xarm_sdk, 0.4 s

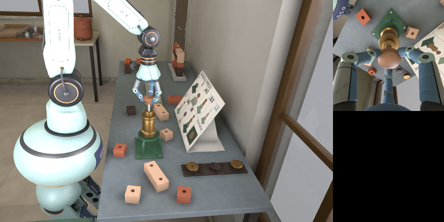R 283 59 258, 0 -1 -100, 97 23 0, 38, tips 0 -25 145, 25 14 146, -24 14 146. Base. Camera 236 -897 728, 11 87 -48, 99 -11 4
arm.set_servo_cartesian([283.2, 58.7, 257.9, 180.0, 0.6, 103.4])
arm.set_gripper_position(228)
arm.move_thumb(0.0, -25.1, 145.0)
arm.move_index(24.6, 14.2, 145.6)
arm.move_middle(-23.9, 14.3, 145.6)
base.move(0.0, 0.0, 0.0)

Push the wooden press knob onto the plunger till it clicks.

arm.set_servo_cartesian([283.0, 58.6, 253.4, 179.9, 0.6, 103.4])
arm.set_gripper_position(139)
arm.move_thumb(0.0, 3.0, 129.9)
arm.move_index(-14.6, -6.7, 117.6)
arm.move_middle(14.5, -6.6, 118.6)
base.move(-0.1, 0.0, 0.0)
